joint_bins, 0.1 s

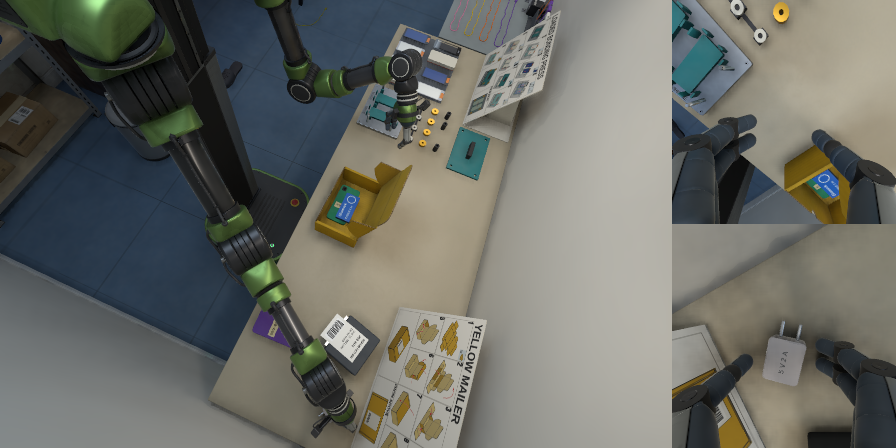R joints 33 40 46 3 -38 160, 666 -630 874, 4 -23 -97, -94 32 -11, 68, tips 0 -43 146, 12 42 147, -12 42 146. L joints 5 9 118 31 -99 141, 522 204 1003, 0 0 -100, 69 -73 0, 60, tips 0 39 146, 12 -38 147, -12 -38 147. Torso joints 668. Base. Camera 538 -509 1887, -8 36 -93, 92 39 8

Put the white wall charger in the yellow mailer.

128 128 128 128 128 128 137 128 128 128 128 128 128 128 128 128 128 128 128 128 128 128 122 128 128 128 128 128 128 128 128 128 128 128 128 128
